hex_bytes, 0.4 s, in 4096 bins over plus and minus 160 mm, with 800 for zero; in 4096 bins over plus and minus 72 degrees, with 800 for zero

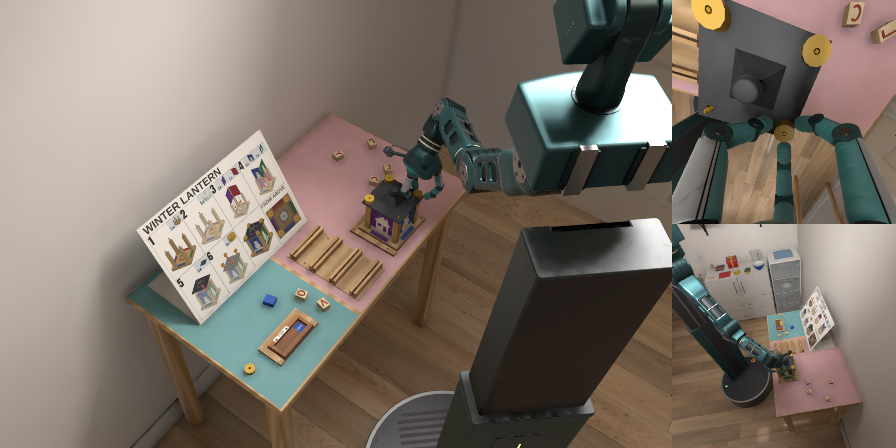R 232 1332 1188, 0 100 0, 75 0 66, 32, tips 0 -24 152, 21 12 152, -21 12 152. Base. Camera 1469, 1 78 63, 100 -1 0

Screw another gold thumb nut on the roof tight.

80F80C7FD800800800C9D800800800800800800800800800800800800
